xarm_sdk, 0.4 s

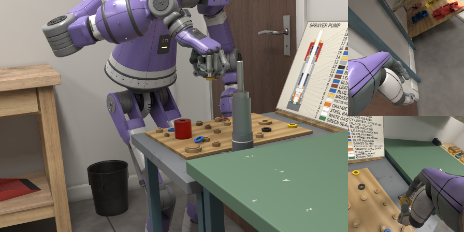R 514 -213 948, -3 14 -99, 98 21 0, 12, tips 17 28 107, 17 64 108, 6 45 64, -10 42 57. L 197 276 435, 0 0 -100, -100 1 0, 34, tips 15 -22 124, 21 -72 125, 4 -71 126, -12 -72 122. Base. Camera 1365 -990 1121, -78 59 -22, 62 78 -7
right.set_servo_cartesian([513.9, -212.5, 948.1, 179.8, -7.9, 102.4])
right.set_gripper_position(103)
right.move_thumb(17.4, 27.6, 107.2)
right.move_index(17.5, 64.0, 108.5)
right.move_middle(6.3, 44.5, 63.8)
right.move_ring(-9.8, 41.8, 56.7)
left.set_servo_cartesian([197.1, 276.4, 434.6, 180.0, 0.1, -90.3])
left.set_gripper_position(303)
left.move_thumb(15.2, -22.3, 124.4)
left.move_index(21.0, -71.8, 125.3)
left.move_middle(4.1, -71.4, 125.6)
left.move_ring(-12.4, -72.1, 121.6)
base.move(0.0, 0.0, 0.0)

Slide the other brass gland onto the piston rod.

right.set_servo_cartesian([582.8, -238.7, 1015.1, 179.8, -7.8, 101.9])
right.set_gripper_position(0)
right.move_thumb(17.2, 32.4, 104.6)
right.move_index(18.7, 57.6, 105.6)
right.move_middle(6.3, 45.0, 63.3)
right.move_ring(-9.8, 42.2, 56.4)
left.set_gripper_position(305)
left.move_thumb(14.8, -22.5, 124.9)
left.move_index(20.9, -71.2, 125.4)
left.move_middle(4.1, -71.5, 125.6)
left.move_ring(-12.5, -72.5, 121.7)
base.move(-0.1, 0.0, 0.0)
